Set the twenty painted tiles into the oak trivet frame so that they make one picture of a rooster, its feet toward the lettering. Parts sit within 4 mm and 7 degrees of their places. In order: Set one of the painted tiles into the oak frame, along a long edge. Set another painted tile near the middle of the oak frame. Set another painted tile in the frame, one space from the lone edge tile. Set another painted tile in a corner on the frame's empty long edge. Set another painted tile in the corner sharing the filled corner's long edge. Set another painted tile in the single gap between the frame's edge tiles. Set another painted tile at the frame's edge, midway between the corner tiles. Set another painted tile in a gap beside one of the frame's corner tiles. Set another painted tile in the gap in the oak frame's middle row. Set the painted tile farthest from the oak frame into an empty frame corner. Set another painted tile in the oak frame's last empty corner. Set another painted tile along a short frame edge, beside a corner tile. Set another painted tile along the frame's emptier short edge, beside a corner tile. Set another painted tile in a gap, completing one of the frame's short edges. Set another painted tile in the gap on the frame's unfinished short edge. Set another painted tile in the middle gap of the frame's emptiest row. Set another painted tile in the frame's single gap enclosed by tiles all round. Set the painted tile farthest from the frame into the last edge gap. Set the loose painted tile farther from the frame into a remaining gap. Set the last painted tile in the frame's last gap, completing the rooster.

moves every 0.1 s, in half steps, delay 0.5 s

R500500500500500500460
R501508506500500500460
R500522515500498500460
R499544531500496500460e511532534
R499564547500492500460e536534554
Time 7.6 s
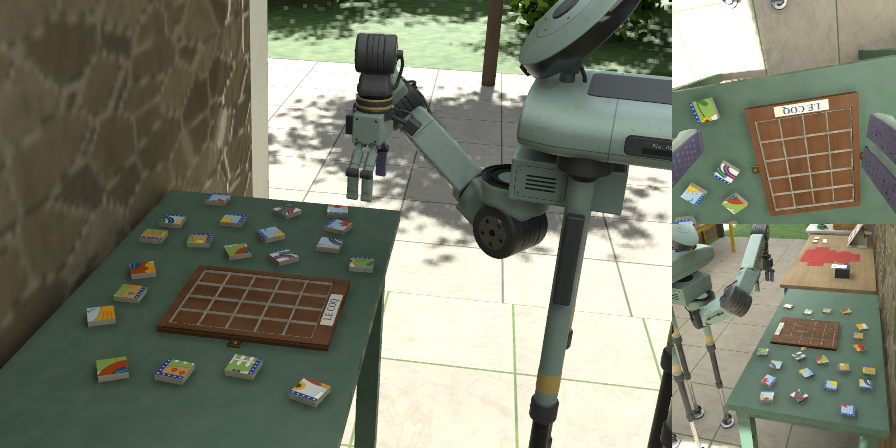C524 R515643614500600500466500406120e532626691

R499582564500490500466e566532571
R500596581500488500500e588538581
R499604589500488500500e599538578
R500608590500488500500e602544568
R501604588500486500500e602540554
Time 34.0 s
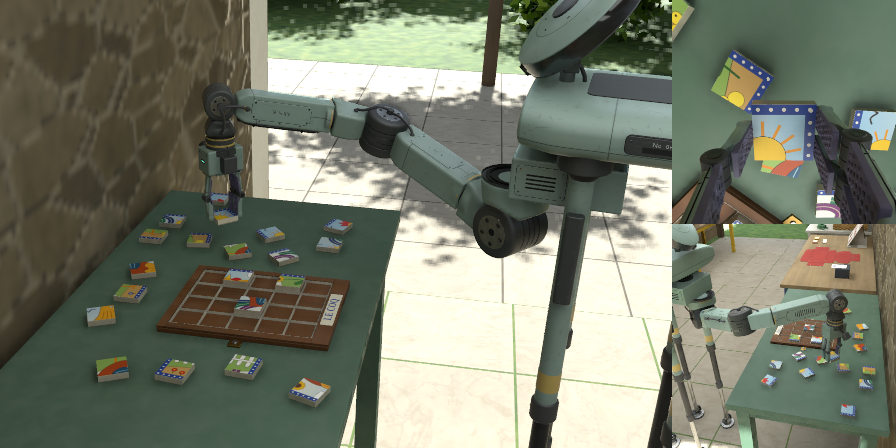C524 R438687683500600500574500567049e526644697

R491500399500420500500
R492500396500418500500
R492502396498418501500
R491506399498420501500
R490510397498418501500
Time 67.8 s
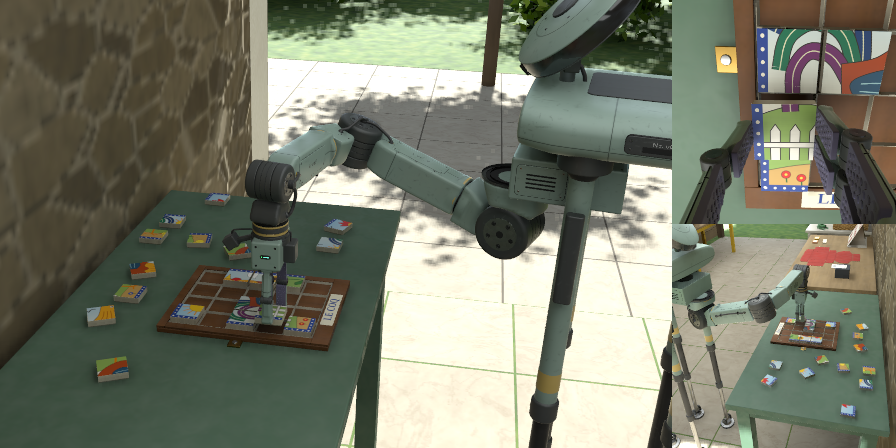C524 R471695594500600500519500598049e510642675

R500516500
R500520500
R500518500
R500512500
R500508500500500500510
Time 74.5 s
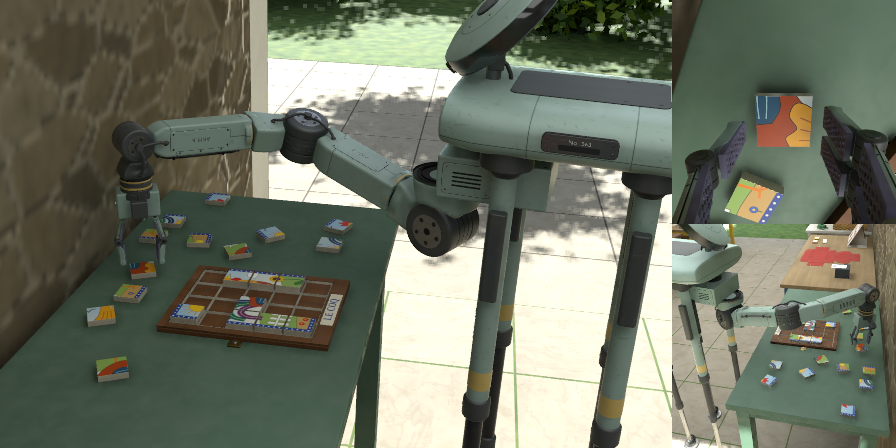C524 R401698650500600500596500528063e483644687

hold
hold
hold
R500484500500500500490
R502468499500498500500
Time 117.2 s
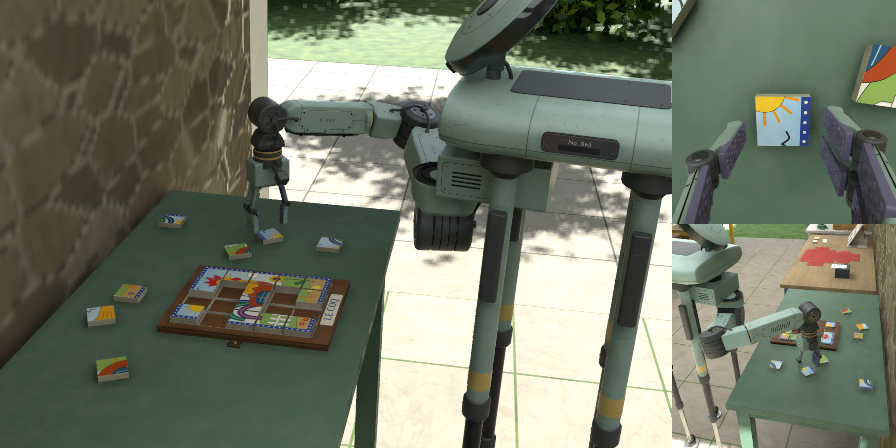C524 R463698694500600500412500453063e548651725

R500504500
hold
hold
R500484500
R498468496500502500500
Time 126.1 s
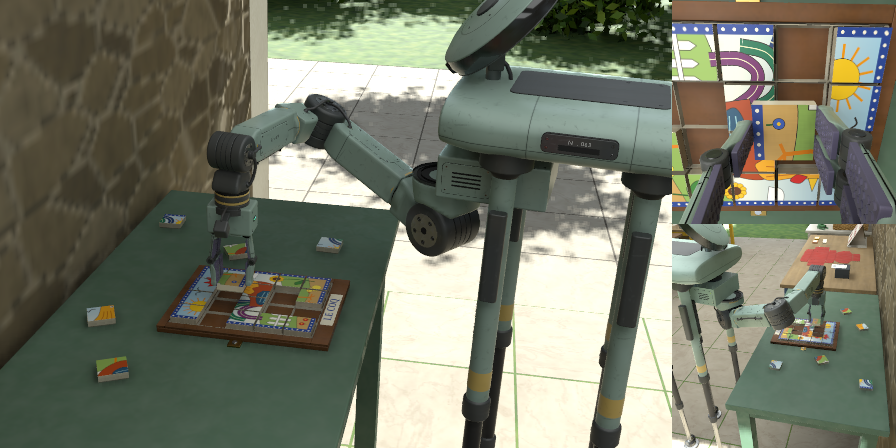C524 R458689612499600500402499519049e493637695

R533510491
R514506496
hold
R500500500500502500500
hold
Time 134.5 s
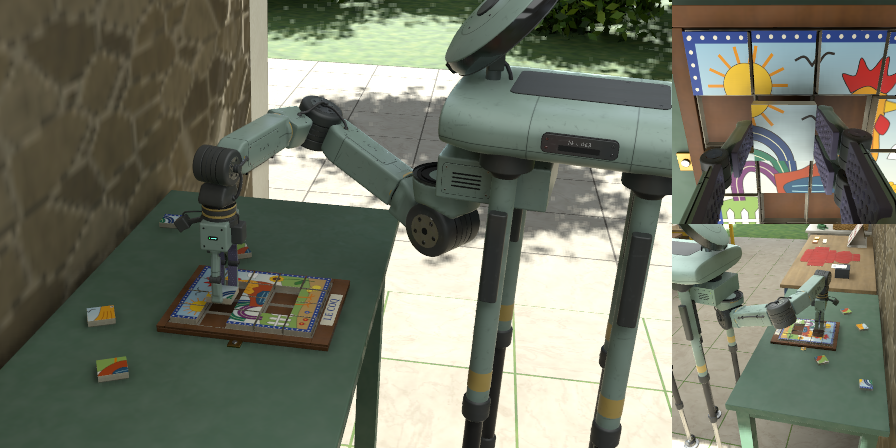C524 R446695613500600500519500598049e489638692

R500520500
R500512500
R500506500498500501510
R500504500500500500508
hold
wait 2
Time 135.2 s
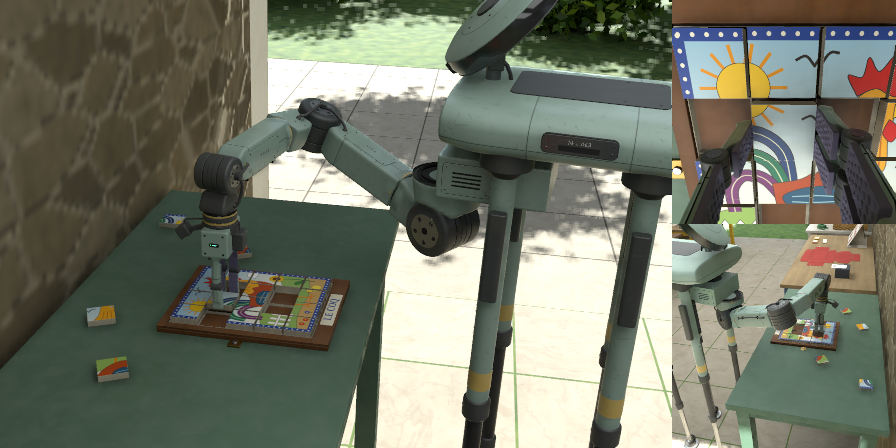C524 R446699613500600500519500598049e489640692

hold
R498488501
R496476500500502500506
R480470496500510500500
R462468493500522500500
R433472489500538500500e471504465
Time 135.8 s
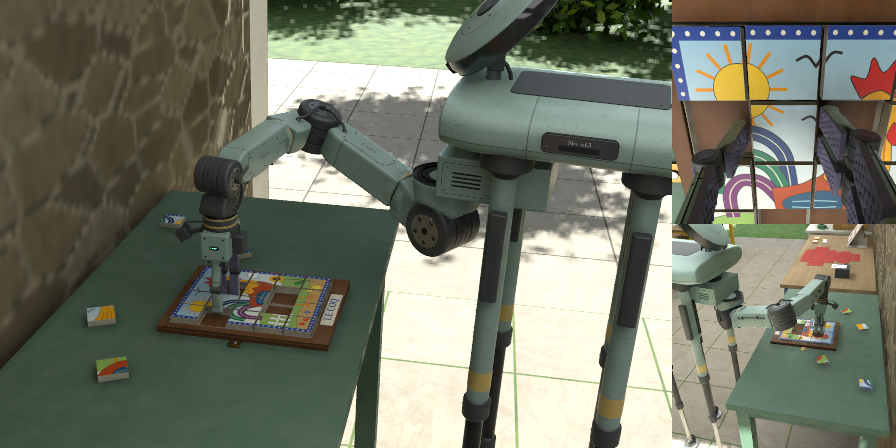C524 R446700613500600500519500598057e489640692

R407480483500552500500e453522451
R389494478500562500500e450516435
R377502477500570500500e451510421
R373510477501572502500
R374520479501570502500
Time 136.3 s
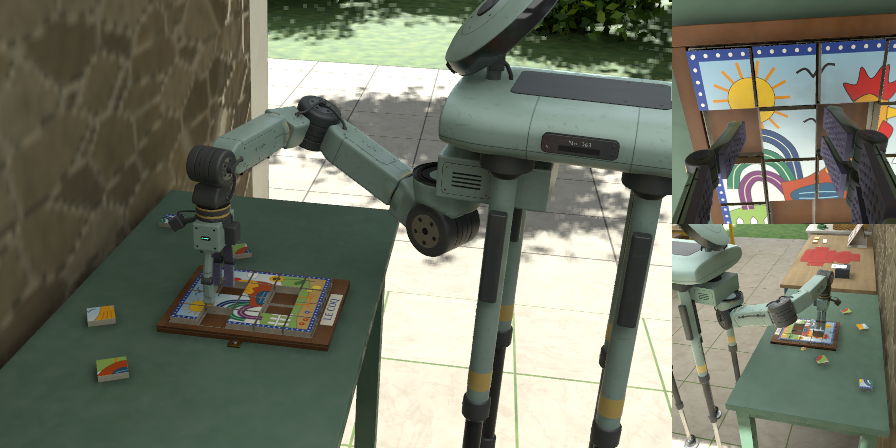C524 R440693612500600500531500595063e486638687

R390522480501562502500
R411520484502552504500
R440518488500534504500
R462512493500522504500
R481506498
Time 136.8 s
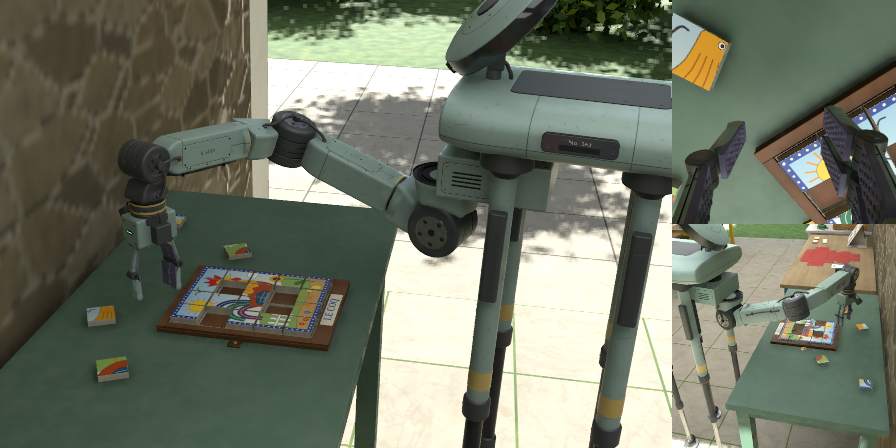C524 R408693606501600500580499560063e472643665

hold
hold
hold
R498508501
R498516501
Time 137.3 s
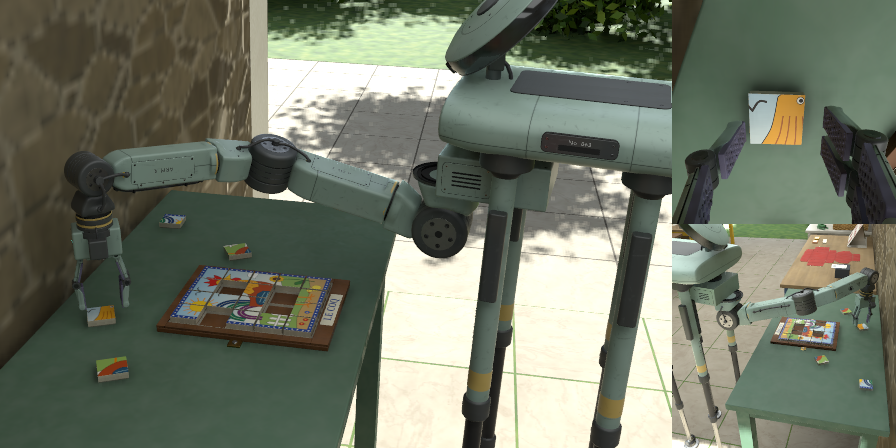C524 R390697603501600499596500528063e467647650

R498520501
R498516501
R500510500
R500506500500500500480
R500504500
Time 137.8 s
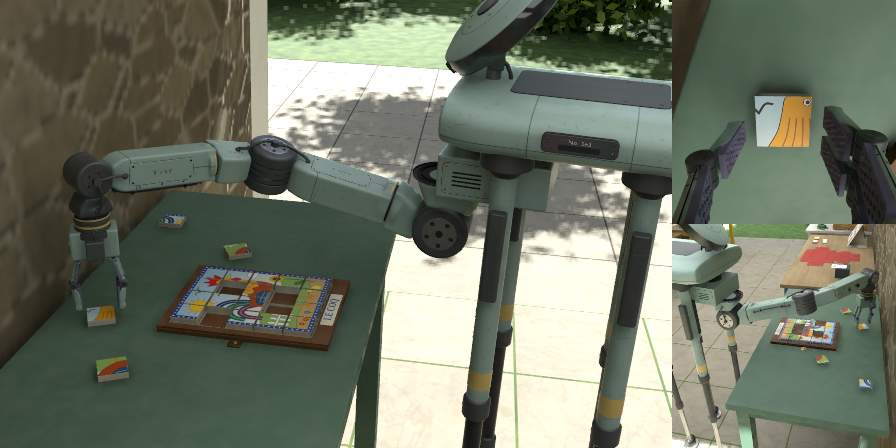C524 R390698603500600500596500528063e467648650

R499504498
hold
hold
R500486500
R503470503
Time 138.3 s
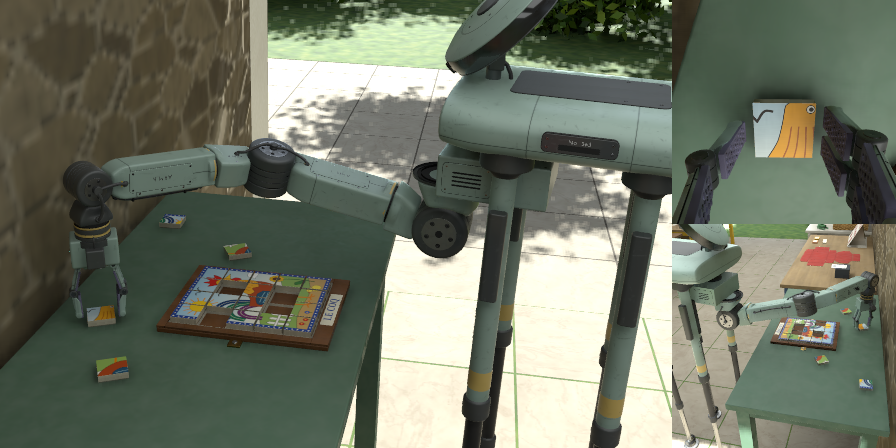C524 R390701604500600500596500528060e466649651

R517456508500492500490
R534452513500482500500
R557460522500470500500
R576470531500458500500
R593482539499450498500
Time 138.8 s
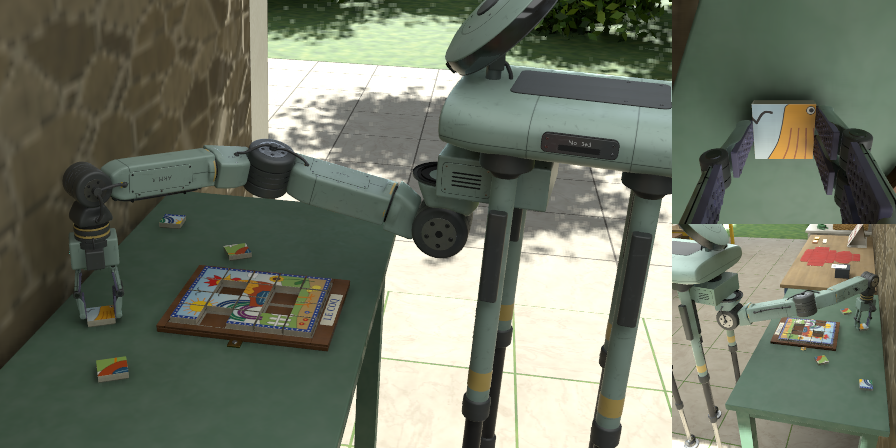C524 R390700604500600500596500528049e467648650

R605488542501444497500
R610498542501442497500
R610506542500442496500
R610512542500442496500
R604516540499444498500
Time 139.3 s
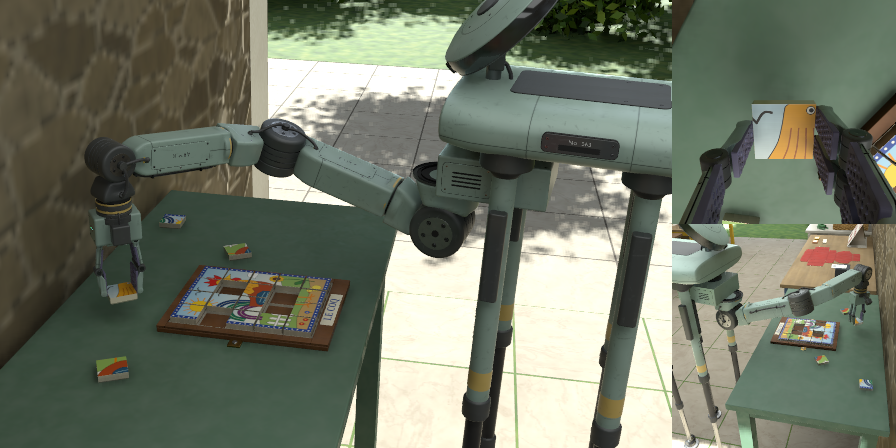C524 R404690609499600500585501552049e475640670

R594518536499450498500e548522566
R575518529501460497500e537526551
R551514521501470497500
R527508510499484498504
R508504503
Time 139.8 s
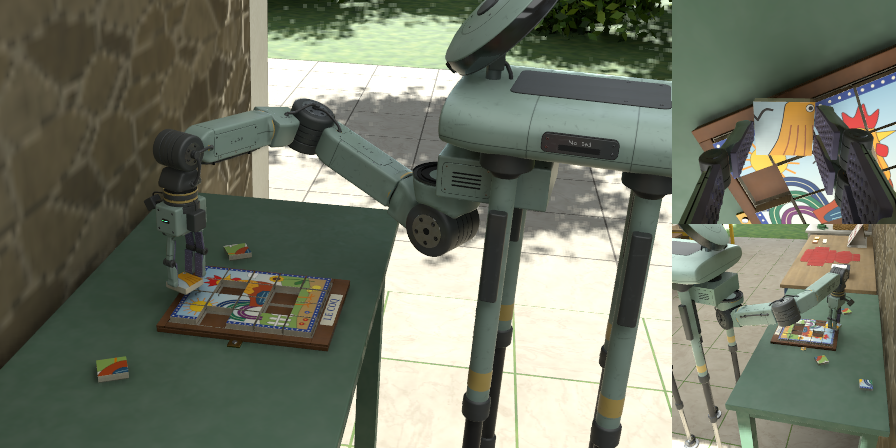C524 R433691620499600500546500589050e490639693

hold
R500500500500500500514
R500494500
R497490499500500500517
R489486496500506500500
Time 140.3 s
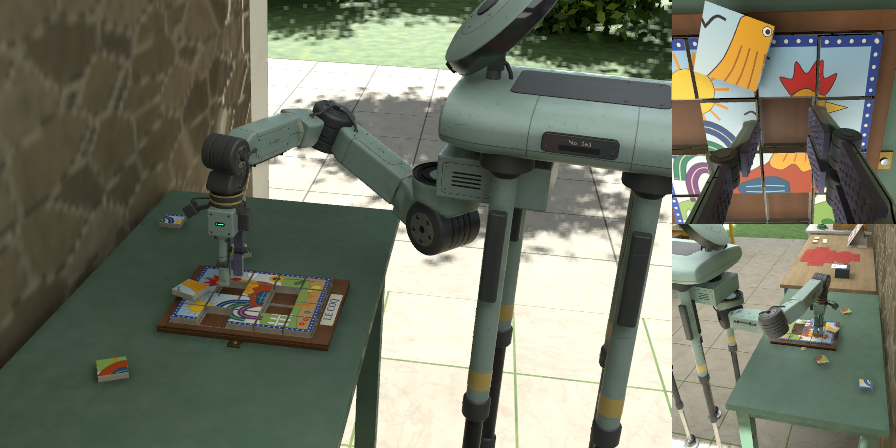C524 R448694625499600500520501598043e497643702

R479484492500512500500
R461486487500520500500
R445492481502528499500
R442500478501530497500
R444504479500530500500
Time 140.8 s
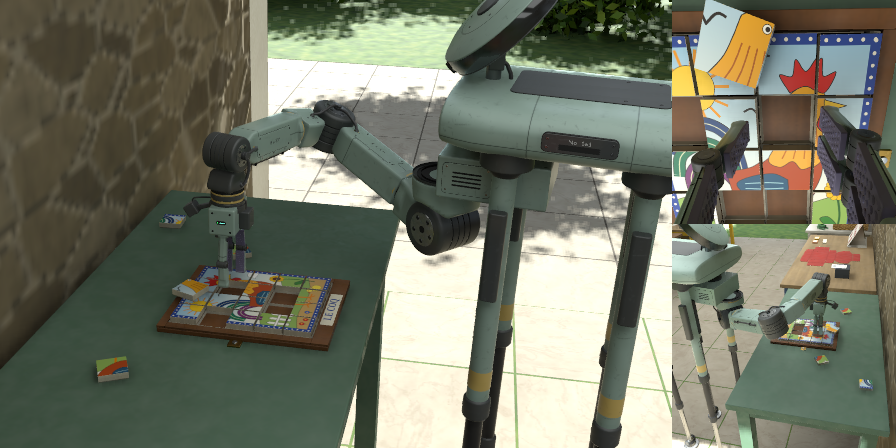C524 R448693625499600500521501598064e496642701

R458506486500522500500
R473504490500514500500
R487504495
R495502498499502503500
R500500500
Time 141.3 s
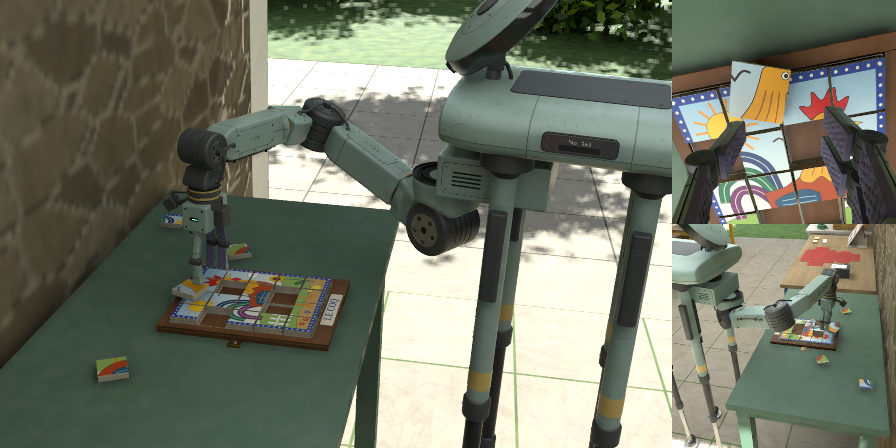C524 R435691621501600500543500590063e488639691

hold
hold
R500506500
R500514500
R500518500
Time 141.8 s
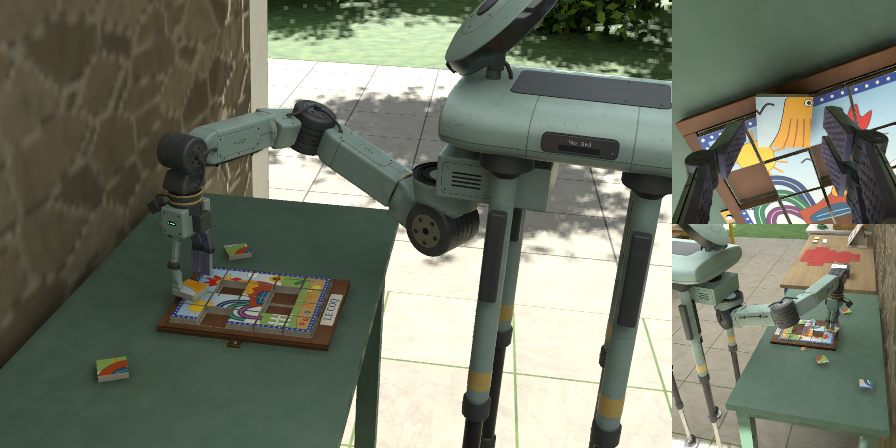C524 R430691619500600500551500586063e486640689

R501518502
R501512502
R500506500500500500480
R500504500
R500504500
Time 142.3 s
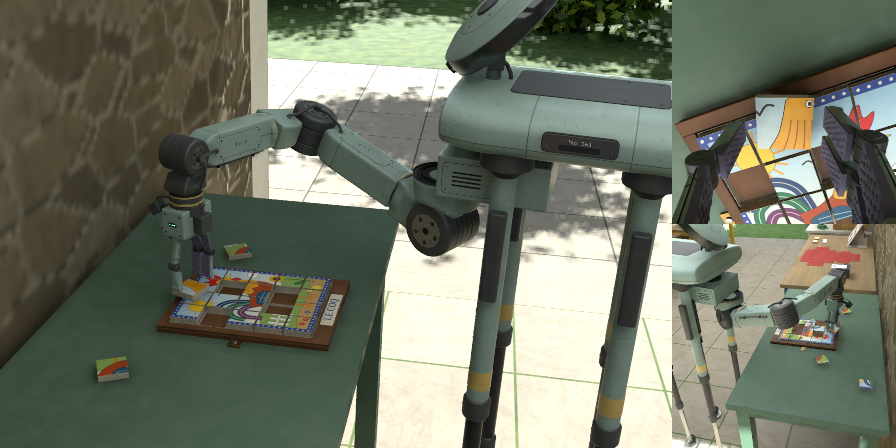C524 R430693619500600500551500586063e486641690

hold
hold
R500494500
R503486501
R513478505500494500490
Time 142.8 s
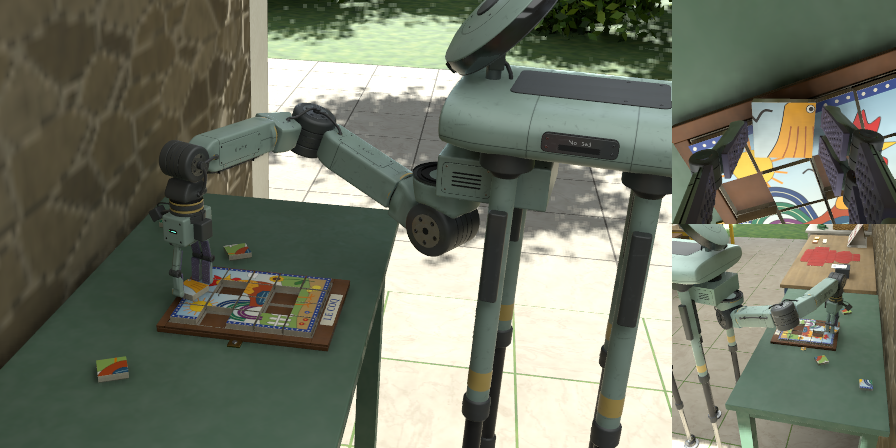C524 R430696619500600500551500586052e486642690

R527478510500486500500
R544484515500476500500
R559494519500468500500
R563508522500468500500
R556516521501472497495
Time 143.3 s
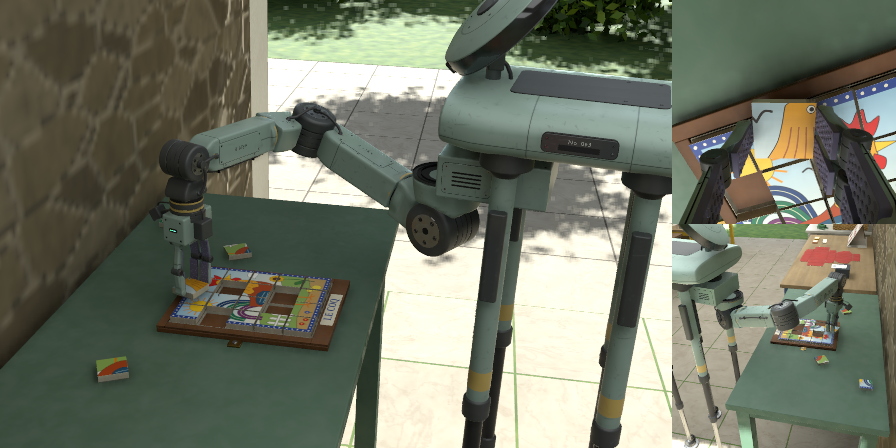C524 R431694620500600500550500586049e487640691

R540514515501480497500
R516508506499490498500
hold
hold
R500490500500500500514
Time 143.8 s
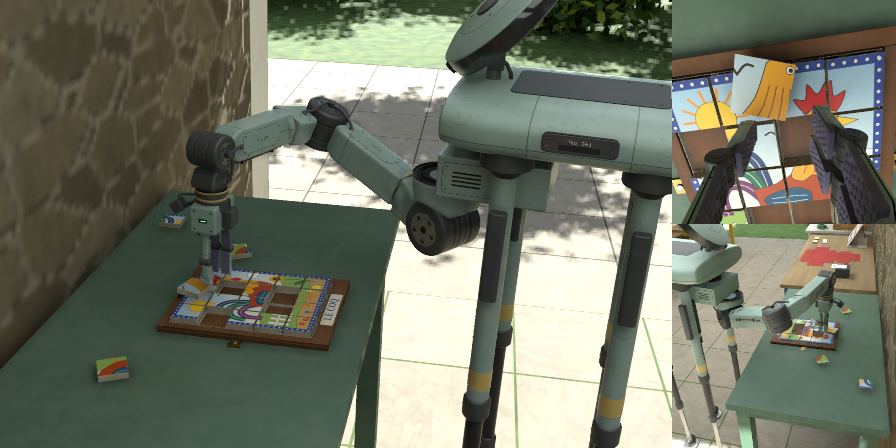C524 R444693624499600500528501596039e496641700

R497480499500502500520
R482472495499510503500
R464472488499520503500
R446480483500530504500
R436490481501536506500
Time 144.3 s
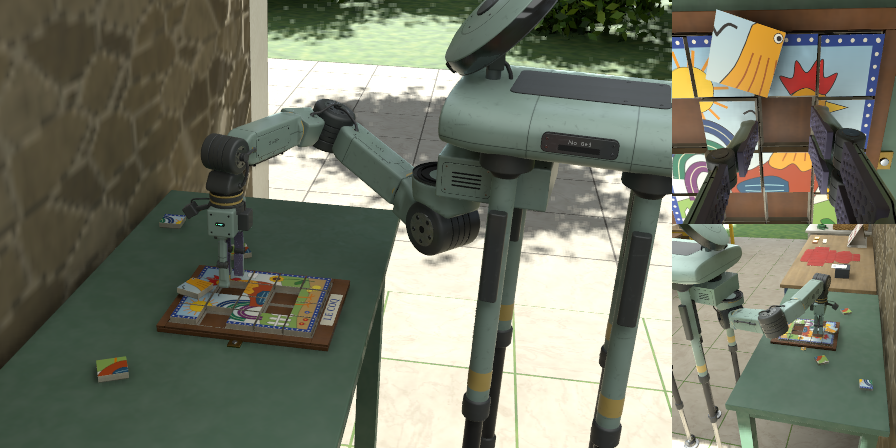C524 R448694625500600500521500598044e497642701

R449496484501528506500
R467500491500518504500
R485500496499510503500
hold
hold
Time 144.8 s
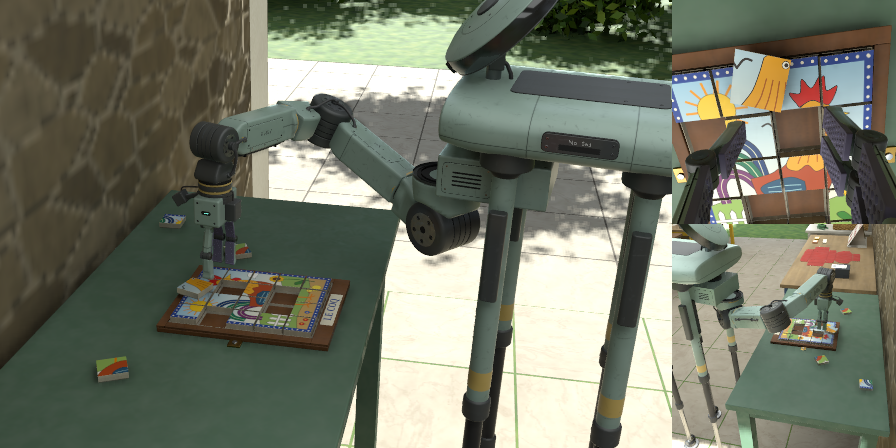C524 R439688623497600500537502593063e492637695

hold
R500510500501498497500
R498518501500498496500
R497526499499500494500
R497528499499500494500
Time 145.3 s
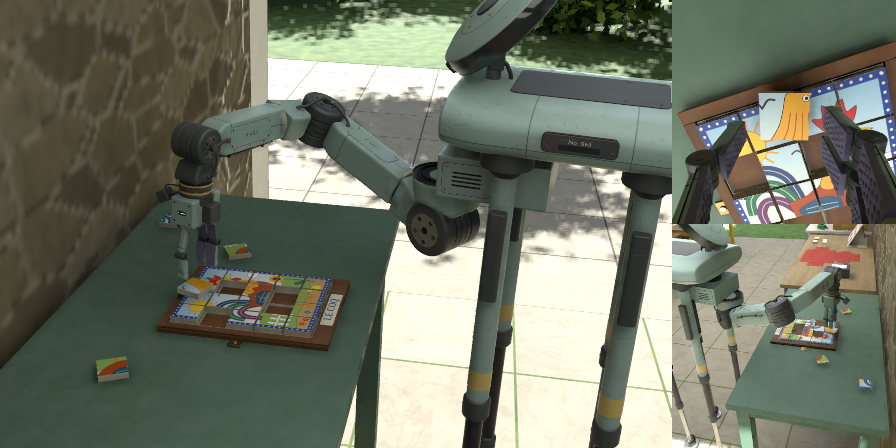C524 R433687621495600500549503587063e491636692

R498526501500500496500
R498520501501500497500
R500514500
R500508500500500500480
R500506500
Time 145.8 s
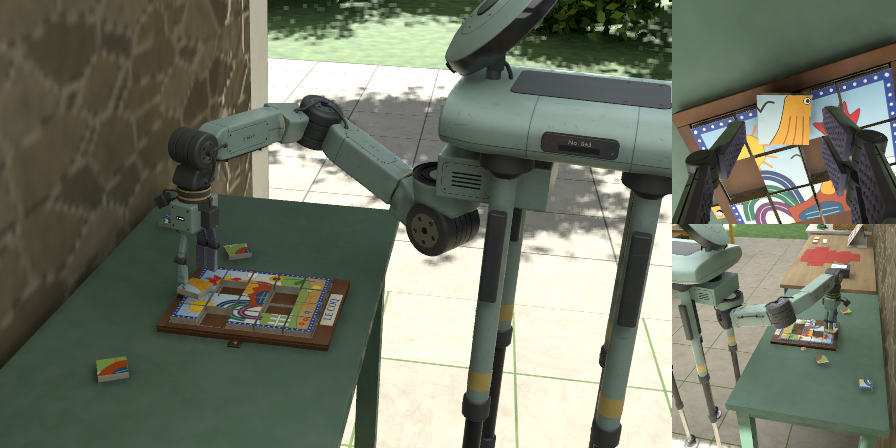C524 R432692621498600500548501588063e489639692

R500504500
hold
hold
hold
hold
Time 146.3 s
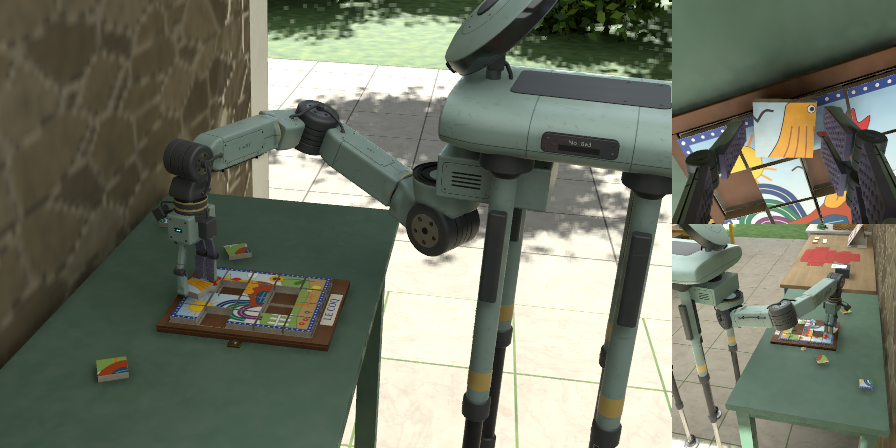C524 R432696621500600500548500588061e488641691

hold
R500492500500500500490
R503484501500498500500
R512478503500494500500
R524480509500488500500
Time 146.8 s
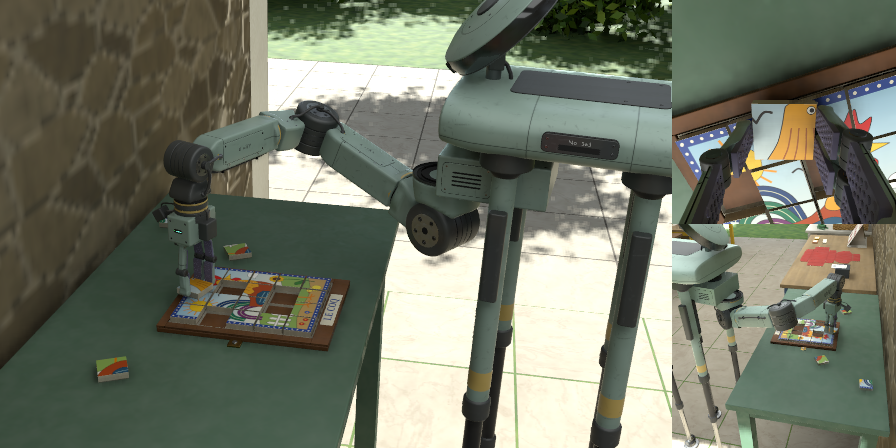C524 R432696621500600500548500588049e488641692

R539486513500478500500
R553496515500472500500
R556506516499472498500
R551514516499474498500
R536514512501480497500
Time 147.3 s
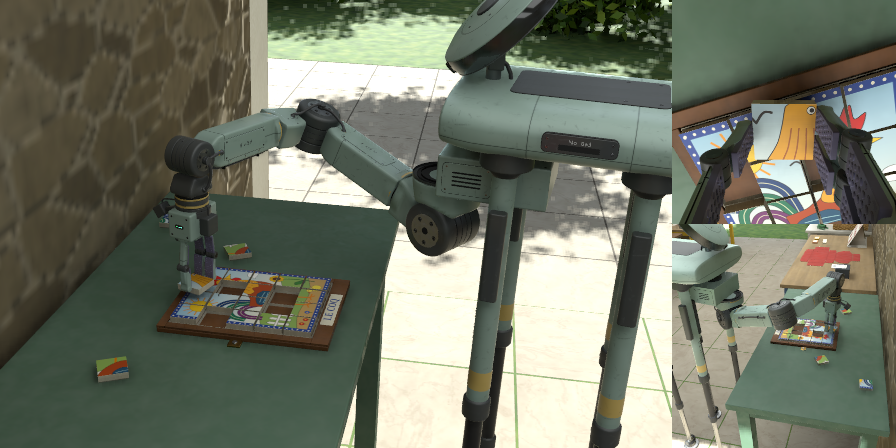C524 R434693621500600500545500589049e490639693

R522512505502488499500
R510506502500494500500
R503502501
hold
hold
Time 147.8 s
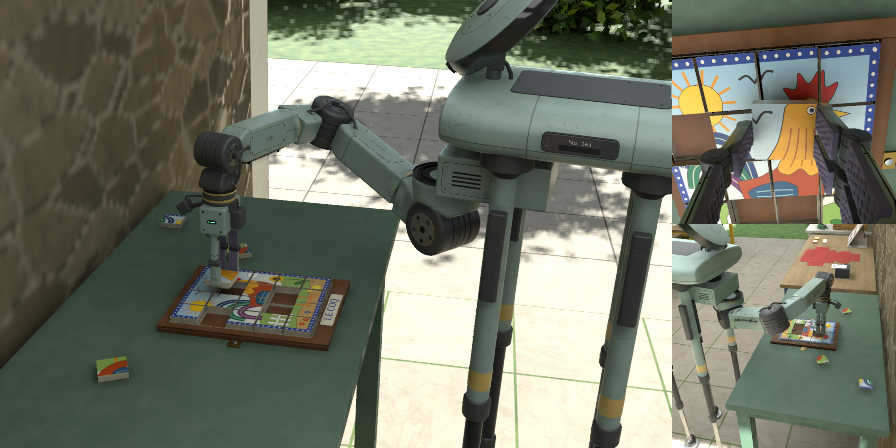C524 R447694625499600500523500597049e497641701

R500506500e496510500
R500512500
R498514501
R498512501
R500510500
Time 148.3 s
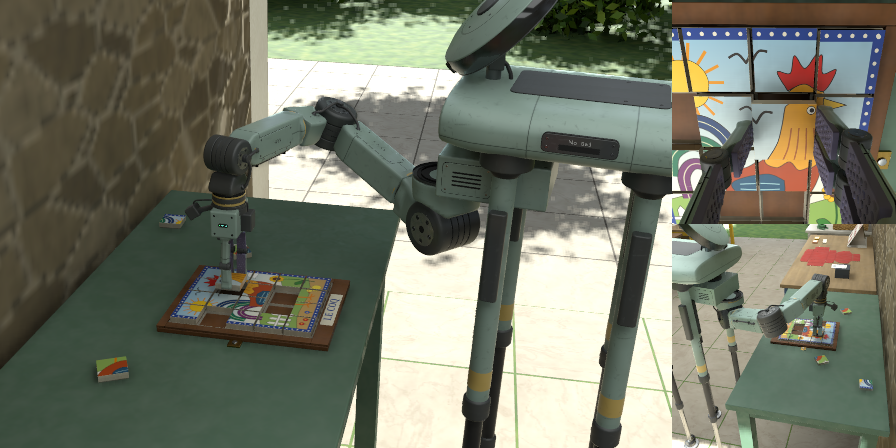C524 R449695626500600500519500598049e498641702

R500506500500500500510
R500502500500500500508
hold
hold
hold
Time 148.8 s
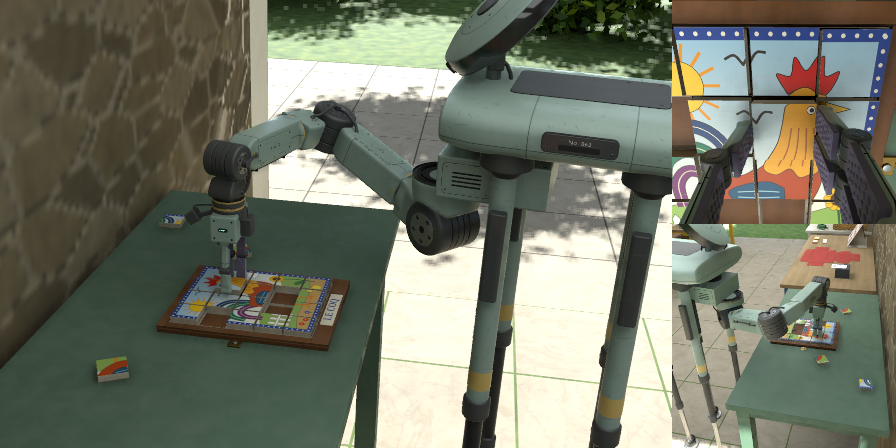C524 R449698626500600500519500598049e497644702

hold
R500490500
R497478503500502500506
R490470518500510500500
R484468536500518500500
R471472562500530500500
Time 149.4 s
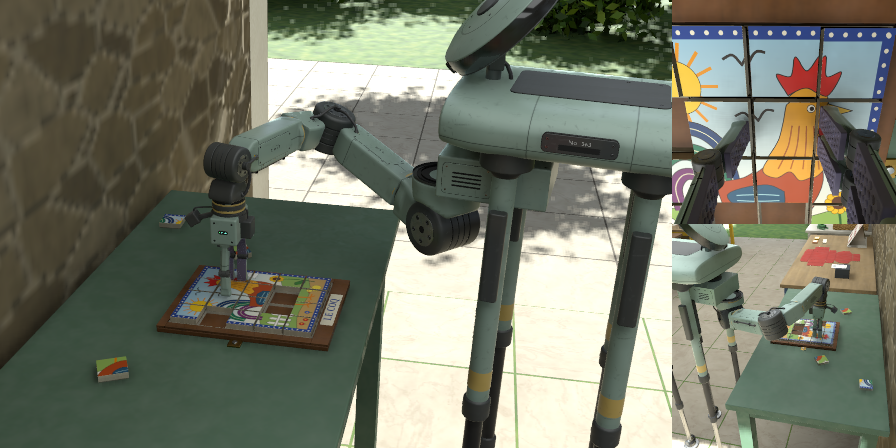C524 R449698626500600500519500598057e497644702

R460480580500540500500
R448488599500548500500
R443494612502554499500
R444498614502556499500
R443500612500556500500
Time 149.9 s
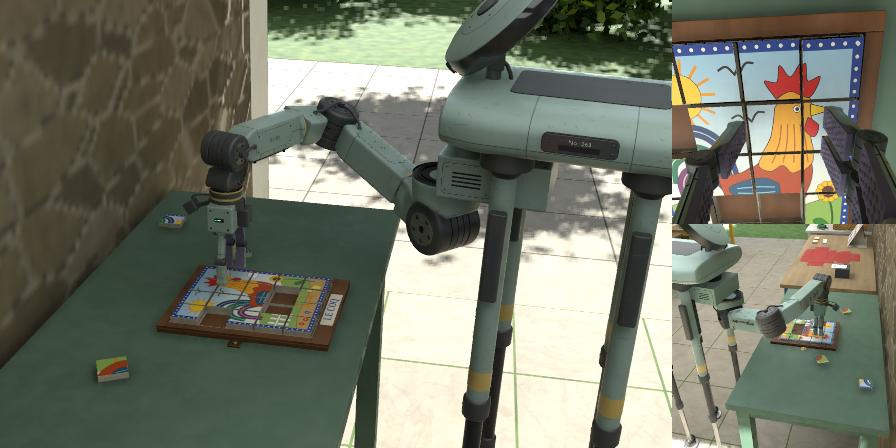C524 R446692632500600500528500596063e501641704

R442500614501556502500
R441502615503558501500
R441506615503558501500
R442512613501556502500
R443518610501554502500
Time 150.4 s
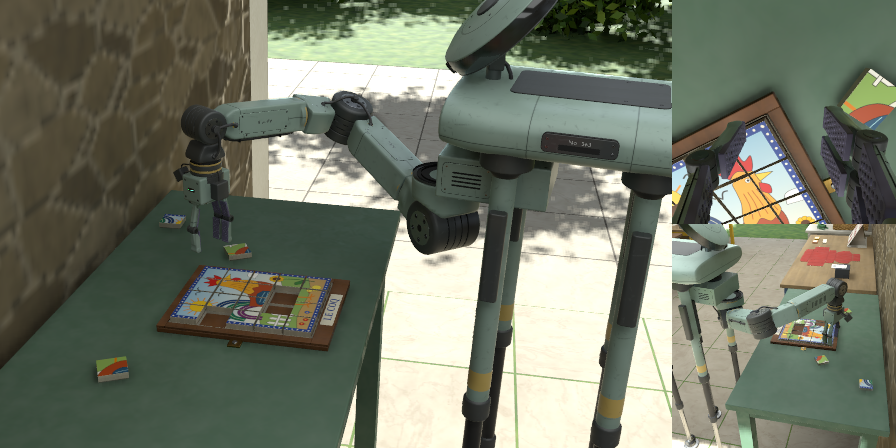C524 R432689660501600500570500572063e508640708

R443524612503556501500
R449526596503548501500
R459526578503538501500
R471522553503526501500
R483516530503516501500
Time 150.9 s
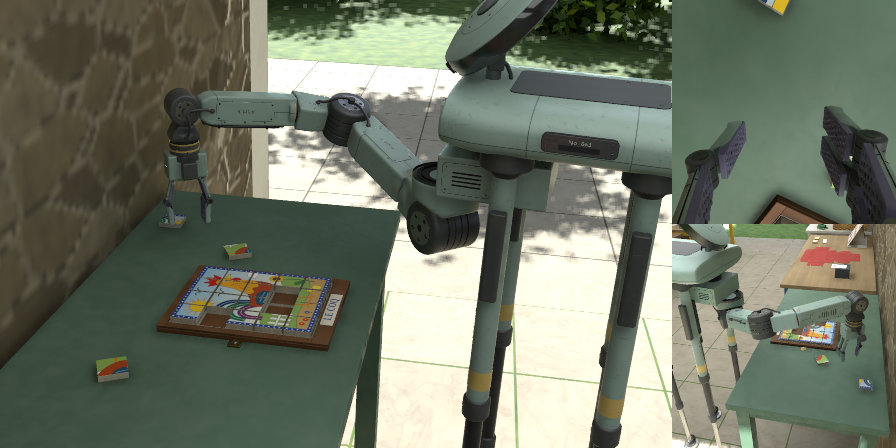C524 R417691691501600499597500526063e504642707

R491508513503508501500
hold
R499500498501500502500
hold
hold
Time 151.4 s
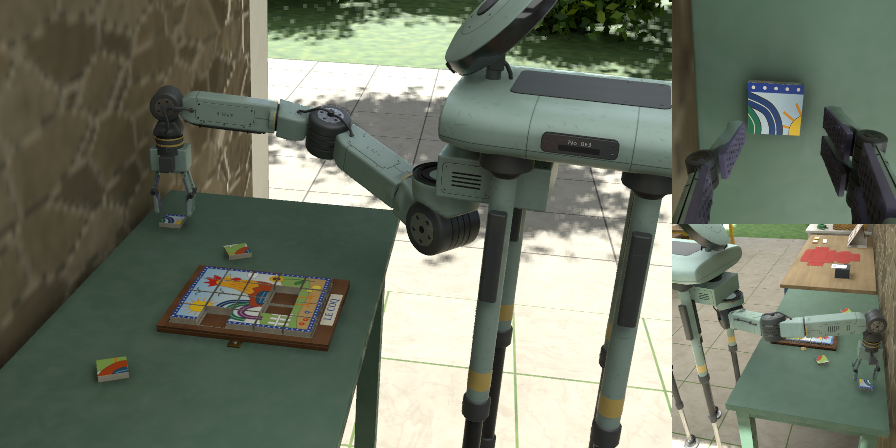C524 R407697713501600499599499490063e495647702

R498508501
R498516501
R498520501
R498516501
R500510500
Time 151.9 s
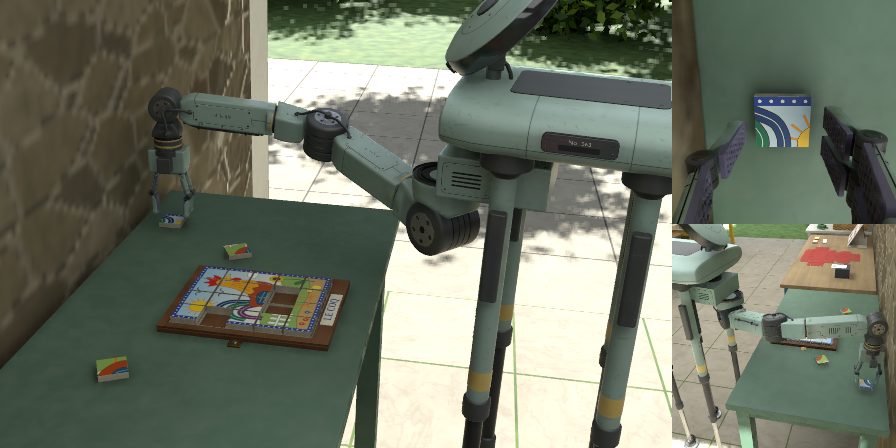C524 R406697714500600500599500488063e495648702

R500506500500500500480
R500504500
R500504500
hold
hold
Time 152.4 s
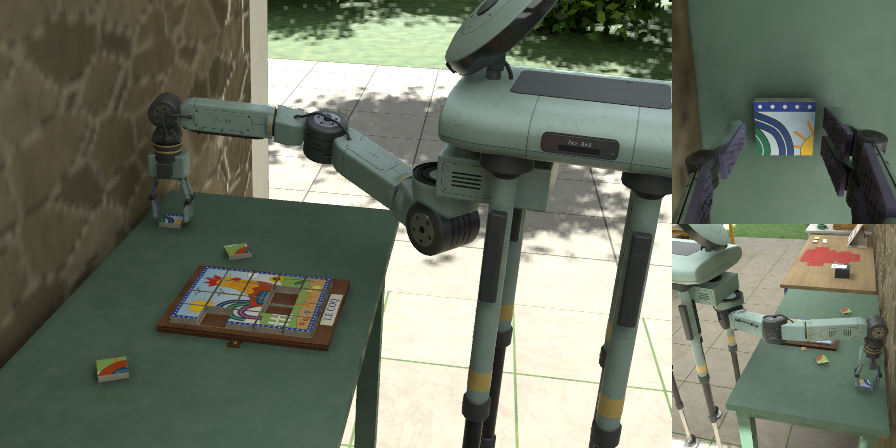C524 R406701714500600500599500488063e495649702

hold
hold
hold
R499484498500498500490
R502464495500496500500
